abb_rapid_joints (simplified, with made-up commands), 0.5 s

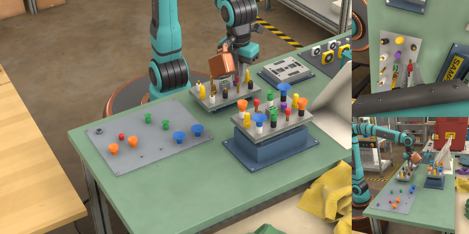R joints -18 -1 102 0 79 61, 616 177 93, 0 0 -100, 68 73 0, 14. Camera 2078 -114 1068, -80 5 -60, 11 99 -6
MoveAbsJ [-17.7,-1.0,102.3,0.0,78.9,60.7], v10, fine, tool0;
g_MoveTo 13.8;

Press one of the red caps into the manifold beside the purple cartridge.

MoveAbsJ [-17.6,-1.0,102.9,0.0,78.3,60.6], v10, fine, tool0;
g_MoveTo 7.2;
